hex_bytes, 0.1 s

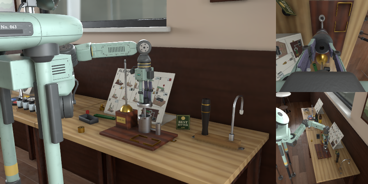R 27 338 1327, 0 100 0, -63 0 -78, 38. Base. Camera 522, 0 23 97, 100 2 0

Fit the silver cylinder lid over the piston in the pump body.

800800824800800800C30800800800
